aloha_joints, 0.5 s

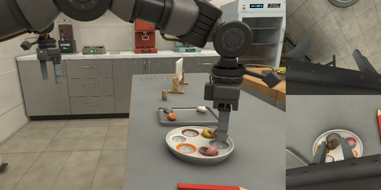R joints -58 142 -7 48 -31 64 3, 558 -682 52, 0 0 -100, -93 -37 0, 36. L joints 143 -10 -131 100 -30 43 -156, 457 -22 116, 0 0 -100, 0 100 0, 110. Torso joints 589. Camera 112 -851 269, 70 66 -27, 68 -73 -2
[2.493, -0.174, -2.292, 1.743, -0.523, 0.758, -2.719, 1.00, -1.014, 2.480, -0.116, 0.838, -0.538, 1.118, 0.058, 0.33, 0.589]

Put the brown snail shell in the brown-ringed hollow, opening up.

[2.493, -0.174, -2.291, 1.744, -0.523, 0.757, -2.719, 1.00, -0.891, 2.510, 0.031, 1.025, -0.783, 0.979, 0.402, 0.31, 0.589]
